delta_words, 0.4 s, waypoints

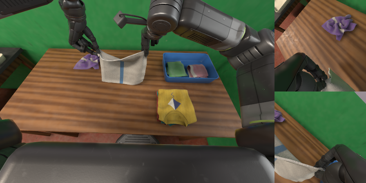R 37 286 365, -1 100 1, -7 -1 100, 0, tips 14 41 125, 24 50 125, 6 50 125, -10 43 56, -22 42 51. L -184 283 372, 42 90 -8, 89 -43 -18, 0, tips 14 -37 124, 24 -48 125, 6 -47 126, -10 -43 56, -22 -42 51. Base. Camera 568, 0 86 50, 100 0 0

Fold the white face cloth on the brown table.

R up 1 near 1 ccw 1t505537480i493482492m498482489r500500500l501499501 L down 1 near 2 tipaway 0t506467483i494517492m498517489r500500500l501501500
